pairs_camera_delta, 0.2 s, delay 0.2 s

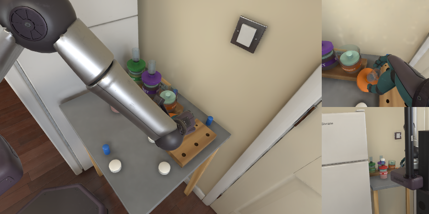R 57 53 697, -28 17 95, 87 -37 32, 56, tips 15 11 124, 24 82 125, 6 82 125, -10 41 65, -21 39 59. Camera 630, 7 -67 -74

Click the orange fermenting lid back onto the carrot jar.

position x=-6 y=+9 z=+27 rotation rx=+0.1 ry=+0.1 rz=+0.0 grip=-1 thumb thumb_x=+1 thumb_y=-1 thumb_z=+0 index index_x=-1 index_y=+0 index_z=+0 ring ring_x=+0 ring_y=+0 ring_z=+0 little little_x=+1 little_y=+0 little_z=+0
